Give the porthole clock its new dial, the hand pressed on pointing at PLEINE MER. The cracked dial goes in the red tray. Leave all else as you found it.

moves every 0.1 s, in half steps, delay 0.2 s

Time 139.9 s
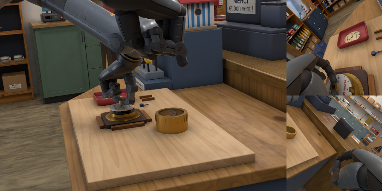C515 R503526381507600505581491558000t535577595i530610620m506540565r487538560e443514291 L481572498500600500574500433005t517470607i525442609m506455563r486457556e420489500

hold
hold
L499498502500542500500t501495499i500507496
L501500503500586500500e458480524
L501500503500602500500t501493498i499509495
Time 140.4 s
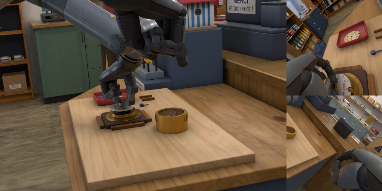C515 R503527381507600505581491558000t535577595i530610620m506540565r487538560e443514291 L481573499500600500572500430005t517469607i525441609m506455563r486457556e420489500

L501498503498602499500
L501500503498602499500e421512556
L501500503500602500500t502493498
L501500503500602500500e409540558
L501500503498602499500
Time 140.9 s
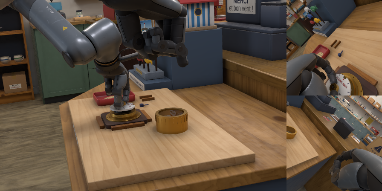C515 R503527381507600505581491558000t535577595i530610620m506540565r487538560e443514291 L482573499500600499484499401004t517469607i525442609m506455563r486457556e405487511

L502500501498602499500
L503500502498602499500
L503500502498598499500
L502500501498594499500
L502500501498584499500
